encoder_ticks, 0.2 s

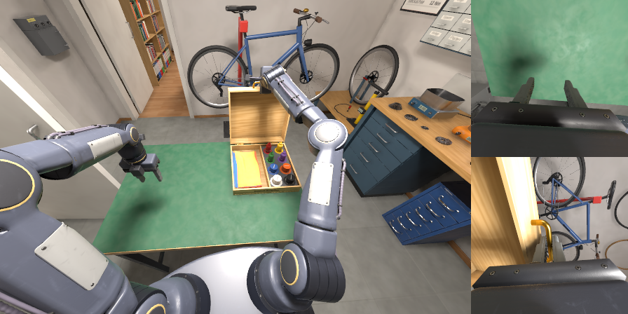R joints 16 54 49 39 -82 41 -62, 826 -316 1253, 88 -13 -45, 45 -7 89, 10. L joints -21 24 -24 96 -12 62 -4, 467 239 1073, 0 1 -100, -15 -99 -1, 58. Torso joints 585. Base. Head -12 48. Camera 51 -17 1597, 65 -14 -74, -21 -98 0
2226,2662,2601,2493,1114,2519,1338,10,1805,2322,1772,3137,1910,2754,2006,58,585,0,0,2048,1913,2594

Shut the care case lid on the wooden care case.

2231,2643,2604,2514,1126,2543,1328,7,1805,2322,1772,3138,1910,2753,2006,58,585,0,0,2048,1913,2594
